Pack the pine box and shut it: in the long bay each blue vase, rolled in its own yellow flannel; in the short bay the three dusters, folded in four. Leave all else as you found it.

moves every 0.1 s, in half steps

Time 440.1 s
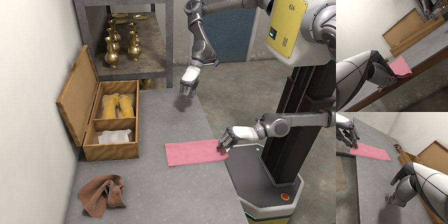C537 R525664493497600493443493418021t514525634i516577635m507547580r489543572e537591602 L554681427444583494582556510000t517458635i517441637m507453580r489457571e688647444

Lt501493500
Lt501493498i502510497
Lt502485494i503519493m500500497r500500497
Lt503477490i505527489
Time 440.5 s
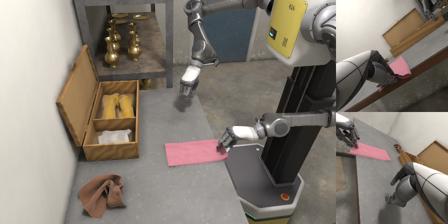C537 R525664493497600493443493418021t514525634i516577635m507547580r489543572e537591602 L554681427444583494582556510000t517457636i517441637m507453580r489457571e688647444

Lt503474489i505528488m500500496r500500497
Lt503474489m500500497r500500497
Lt503474489m500500497r500500497
L502498499t503474489m500500497r500500497
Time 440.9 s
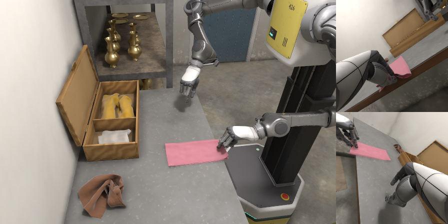C537 R525664493497600493443493418021t514525634i516577635m507547580r489543572e537591603 L554680427444583494582556510000t517457635i518441637m507453575r489457567e688647444

L504494499t503474490m500500497r500500497
L506486500t503474490m500500497r500499497
L512476502498500499500t503474490m500500497r500499497
L518470501t503475490m500500497
